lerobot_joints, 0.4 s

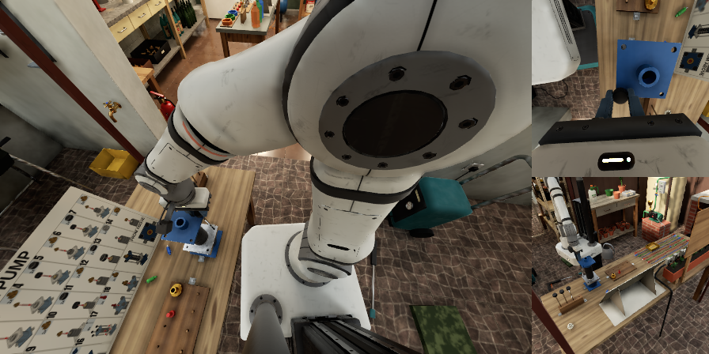R joints -69 6 130 0 44 72, 189 340 272, -1 0 -100, 7 100 0, 25. Torso joints 532. Base. Camera -9 146 788, 52 -3 -85, -5 -100 0
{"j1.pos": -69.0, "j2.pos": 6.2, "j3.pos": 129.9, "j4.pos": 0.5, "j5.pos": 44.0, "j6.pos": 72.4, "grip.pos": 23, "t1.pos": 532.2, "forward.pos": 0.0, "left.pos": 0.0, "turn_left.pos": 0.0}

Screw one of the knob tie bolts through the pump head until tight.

{"j1.pos": -69.3, "j2.pos": 6.3, "j3.pos": 130.0, "j4.pos": -0.3, "j5.pos": 44.1, "j6.pos": 123.4, "grip.pos": 0, "t1.pos": 532.1, "forward.pos": 0.0, "left.pos": 0.0, "turn_left.pos": 0.0}
